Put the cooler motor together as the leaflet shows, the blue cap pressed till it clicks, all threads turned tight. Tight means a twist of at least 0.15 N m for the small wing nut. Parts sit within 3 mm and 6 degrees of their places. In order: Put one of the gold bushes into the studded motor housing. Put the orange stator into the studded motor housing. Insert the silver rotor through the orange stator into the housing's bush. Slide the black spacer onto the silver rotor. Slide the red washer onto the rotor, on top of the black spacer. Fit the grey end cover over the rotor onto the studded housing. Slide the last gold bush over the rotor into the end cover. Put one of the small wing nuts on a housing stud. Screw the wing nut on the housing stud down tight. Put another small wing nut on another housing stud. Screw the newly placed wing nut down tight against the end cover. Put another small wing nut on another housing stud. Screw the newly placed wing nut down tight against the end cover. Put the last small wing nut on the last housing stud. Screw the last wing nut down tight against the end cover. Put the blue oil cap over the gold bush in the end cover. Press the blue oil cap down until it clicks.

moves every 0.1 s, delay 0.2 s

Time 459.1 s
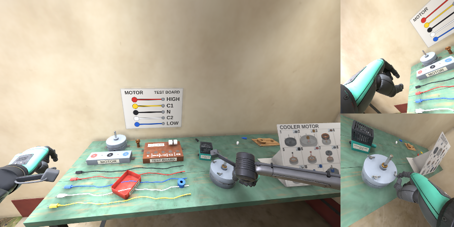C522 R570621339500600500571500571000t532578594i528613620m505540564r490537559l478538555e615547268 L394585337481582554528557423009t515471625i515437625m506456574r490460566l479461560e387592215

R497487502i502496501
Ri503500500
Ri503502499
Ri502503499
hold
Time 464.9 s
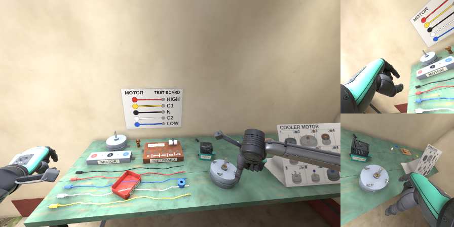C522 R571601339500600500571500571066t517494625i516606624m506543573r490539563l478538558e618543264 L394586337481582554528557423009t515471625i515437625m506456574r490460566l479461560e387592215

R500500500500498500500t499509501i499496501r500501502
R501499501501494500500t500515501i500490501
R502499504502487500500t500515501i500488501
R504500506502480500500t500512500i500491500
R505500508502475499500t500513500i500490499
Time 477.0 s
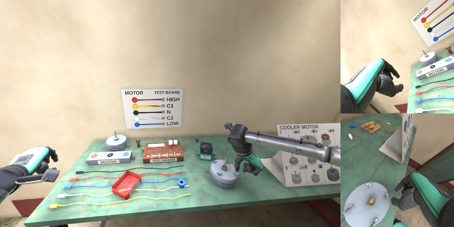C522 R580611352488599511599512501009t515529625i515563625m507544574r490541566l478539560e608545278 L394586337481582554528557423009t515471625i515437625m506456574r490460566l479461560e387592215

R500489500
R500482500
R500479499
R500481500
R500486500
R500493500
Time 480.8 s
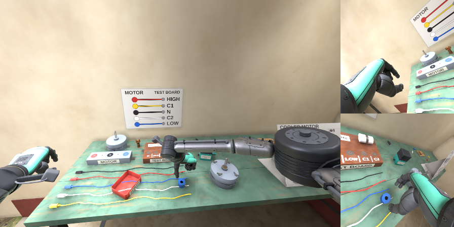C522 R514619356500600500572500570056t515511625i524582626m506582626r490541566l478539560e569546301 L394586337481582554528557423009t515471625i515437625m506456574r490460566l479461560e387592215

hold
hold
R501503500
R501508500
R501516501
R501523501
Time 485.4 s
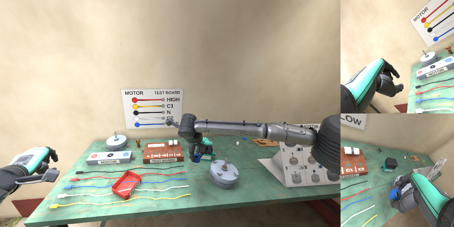C522 R532596357500600500571500571029t515523624i524567625m506568625r490543556l478542551e586536294 L394586337481582554528557423009t515471625i515437625m506456574r490460566l479461560e387592215

R554504503t501521495i498490498m500489496
R553502503t502523493i498489497m500488495
R552504502t502523494
R547503502t501522494m499488496
R535503502i498490497
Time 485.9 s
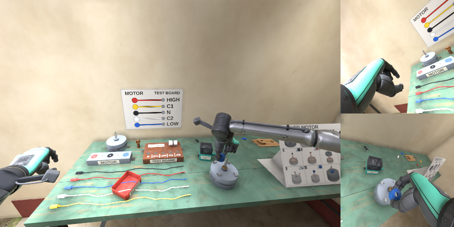C522 R559597359500600500570500571029t515523624i524567625m506568625r490543556l478542551e604537282 L394586337481582554528557423009t515471625i515437625m506456574r490460566l479461560e387592215

R522501501
R510500500t501518496i499492498m500491497
Rt501514497i499494499m501492498
hold
Rm500492497
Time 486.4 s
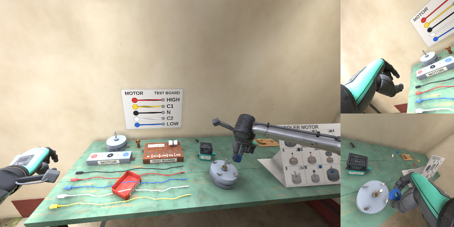C522 R576598359500600500570500571029t515523624i523567625m505568625r490543556l478542551e611539274 L394586337481582554528557423009t515471625i515437625m506456574r490460566l479461560e387592215

R500500501t501514497
R497501503t501513497
R493502506m500493497
R488505511t500513497e488497514
R485508515t500514497
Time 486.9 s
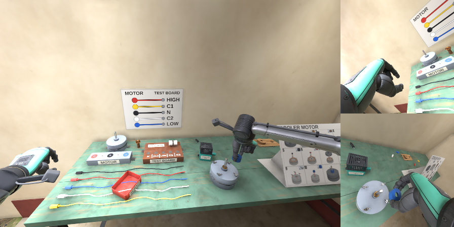C522 R575598360500600500570500571030t515523624i523567626m506568625r490543556l478542551e611539274 L394586337481582554528557423009t515471625i515437625m506456574r490460566l479461560e387592215

R486512514
R489514511t500515497m500492498
R495515505
R499513501m500492497
R500510500
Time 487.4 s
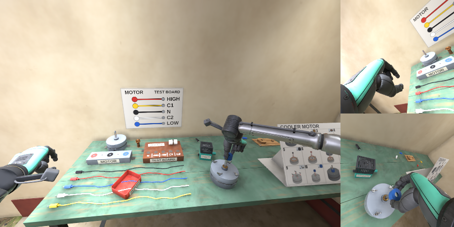C522 R569603366500600500571500571030t515523624i523567626m506568625r490543556l478542551e604539281 L394585336481582554528557423009t515471625i515437625m506456574r490460566l479461560e387592215

R500507500
R500504500
R500503500
hold
hold
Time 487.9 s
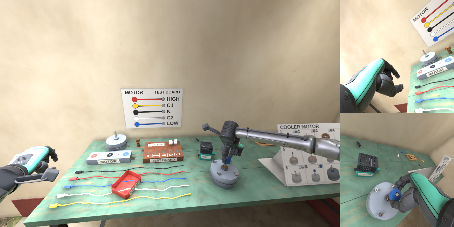C522 R569608366500600500570500571030t515523624i523567626m506568625r490543556l478542551e604541282 L394585337481582554528557423009t515471625i515437625m506456574r490460566l479461560e387592215

hold
R500502500
R500506500
R500512500
R500515500
R500515500
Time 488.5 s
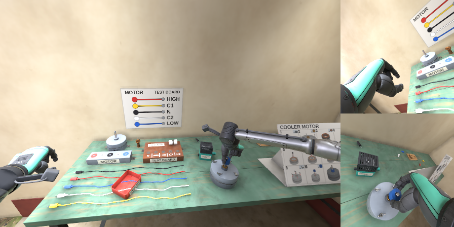C522 R569609366500600500570500571030t515523624i523567626m506568625r490543556l478542551e603542283 L394585337481582554528557423009t515471625i515437625m506456574r490460566l479461560e387592215

R500513500
R500510500e498499501
R500507500e498498501
R500506500t502516497e499501501
hold
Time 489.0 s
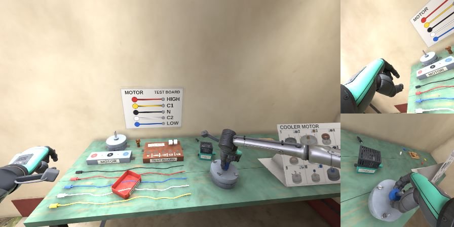C522 R569617366500600500570500571030t514523624i523567626m506568625r490543556l478542551e602544284 L394586337481582554528557423009t515471625i515437625m506456574r490460566l479461560e387592215

R500501500
Rt502517496i500493498
hold
hold
hold
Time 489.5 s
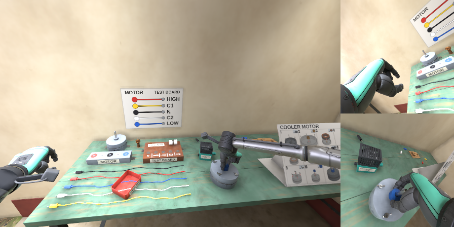C522 R569618366500600500570500571030t515523625i524567626m506568625r490543556l478542551e602544284 L394585337481582554528557423009t515471625i515437625m506456574r490460566l479461560e387592215

hold
R500500501
R500499501
hold
Rt502519495i498492498m500491497
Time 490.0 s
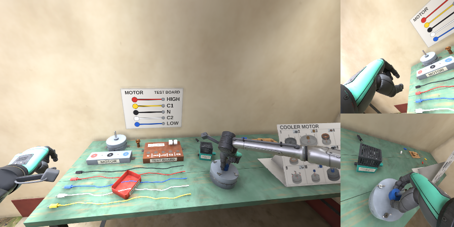C522 R569618366500600500570500571029t515523625i524566625m506568625r490543556l478542551e602544284 L394585337481582554528557423009t515471625i515437625m506456574r490460566l479461560e387592215

hold
hold
Rt501510498i500496499m500495499
Rt500499500i501500500m500499500
Ri500501500m500501500
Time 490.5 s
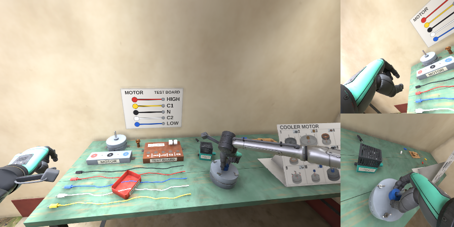C522 R569618366500600500570500571029t515523624i524566625m506568625r490543556l478542551e602544284 L394585337481582554528557423009t515471625i515437625m506456574r490460566l479461560e387592215

Rt500499500i500502500m500502500
Rt500499500i500502500m500503500
Rt500498500i500503500m500503500
Rt501495500i500508500m500506500r500498503l500499503
Rt500497500r500499503
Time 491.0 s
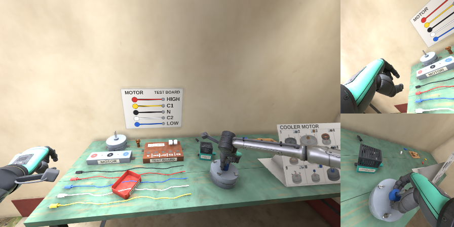C522 R569618366500600500570500571035t515520625i524569626m506571625r490543556l478542551e602544284 L394585337481582554528557423009t515471625i515437625m506456574r490460566l479461560e387592215

Rt500499500r500498507l501498506
hold
R500497500r500500504l500500503
R500492500r500500502l500500502
R500489500r500500502
